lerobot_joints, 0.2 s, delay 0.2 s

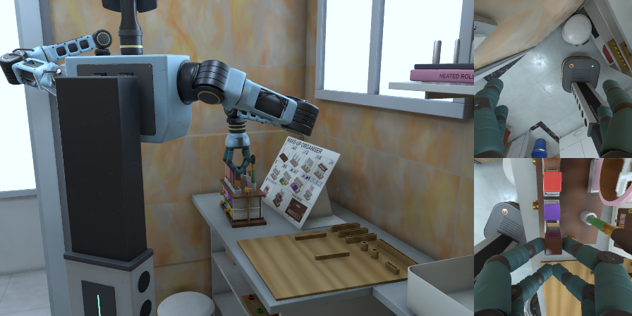R joints 52 52 -67 121 -114 95 -62, 392 -182 211, 1 -2 -100, 56 -83 2, 14, tips 18 -15 131, 19 16 131, -19 5 130, -19 -6 130. L joints 148 82 -122 122 110 -107 131, 353 336 451, 0 0 -100, 0 -100 0, 112, tips 19 66 131, 19 -66 131, -19 -66 131, -19 66 131. Torso joints 859. Base. Camera -952 -696 568, 91 35 -21, 36 -93 -1
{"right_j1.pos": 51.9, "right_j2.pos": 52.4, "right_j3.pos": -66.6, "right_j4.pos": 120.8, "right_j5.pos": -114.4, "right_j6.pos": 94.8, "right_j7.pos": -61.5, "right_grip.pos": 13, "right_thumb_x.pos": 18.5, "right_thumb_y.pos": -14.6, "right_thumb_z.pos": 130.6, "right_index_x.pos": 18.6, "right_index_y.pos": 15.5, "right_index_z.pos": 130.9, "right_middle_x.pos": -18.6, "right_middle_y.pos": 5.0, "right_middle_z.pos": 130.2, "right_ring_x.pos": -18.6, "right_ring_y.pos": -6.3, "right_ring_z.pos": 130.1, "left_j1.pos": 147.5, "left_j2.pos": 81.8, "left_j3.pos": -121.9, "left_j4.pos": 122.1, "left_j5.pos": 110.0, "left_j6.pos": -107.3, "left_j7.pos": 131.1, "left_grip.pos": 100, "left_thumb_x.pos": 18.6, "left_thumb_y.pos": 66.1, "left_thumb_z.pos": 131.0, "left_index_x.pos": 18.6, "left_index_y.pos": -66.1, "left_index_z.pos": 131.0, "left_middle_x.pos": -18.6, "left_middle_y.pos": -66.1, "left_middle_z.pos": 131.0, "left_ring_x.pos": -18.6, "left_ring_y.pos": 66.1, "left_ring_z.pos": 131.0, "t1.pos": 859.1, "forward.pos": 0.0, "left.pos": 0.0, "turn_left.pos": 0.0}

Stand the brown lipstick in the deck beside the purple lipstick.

{"right_j1.pos": 51.0, "right_j2.pos": 52.5, "right_j3.pos": -67.3, "right_j4.pos": 120.5, "right_j5.pos": -115.8, "right_j6.pos": 93.2, "right_j7.pos": -61.6, "right_grip.pos": 0, "right_thumb_x.pos": 18.5, "right_thumb_y.pos": -6.6, "right_thumb_z.pos": 127.8, "right_index_x.pos": 18.6, "right_index_y.pos": 2.2, "right_index_z.pos": 125.6, "right_middle_x.pos": -18.6, "right_middle_y.pos": -5.7, "right_middle_z.pos": 124.6, "right_ring_x.pos": -18.6, "right_ring_y.pos": 4.7, "right_ring_z.pos": 124.5, "left_j1.pos": 147.5, "left_j2.pos": 81.8, "left_j3.pos": -121.9, "left_j4.pos": 122.1, "left_j5.pos": 110.0, "left_j6.pos": -107.3, "left_j7.pos": 131.1, "left_grip.pos": 100, "left_thumb_x.pos": 18.6, "left_thumb_y.pos": 66.1, "left_thumb_z.pos": 131.0, "left_index_x.pos": 18.6, "left_index_y.pos": -66.1, "left_index_z.pos": 131.0, "left_middle_x.pos": -18.6, "left_middle_y.pos": -66.1, "left_middle_z.pos": 131.0, "left_ring_x.pos": -18.6, "left_ring_y.pos": 66.1, "left_ring_z.pos": 131.0, "t1.pos": 859.1, "forward.pos": 0.0, "left.pos": 0.0, "turn_left.pos": 0.0}
